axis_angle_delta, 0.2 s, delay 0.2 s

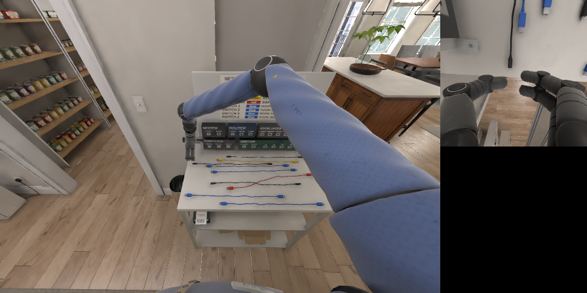R 833 191 98, -2 8 -100, -100 0 2, 22, tips 0 -23 159, 15 22 160, -15 22 160. Base. Head 0 42. Camera 143 0 813, 74 0 -67, 0 -100 0

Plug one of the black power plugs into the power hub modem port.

position: 1.1 0.9 -3.4; rotation: -0.19 -0.17 0.97 3.3; gripper: 2.2; thumb: 0.0 0.0 0.0; index: 0.0 0.0 0.0; middle: 0.0 0.0 0.0
base: 0.0 0.0 0.0
head: 0.1 -0.1
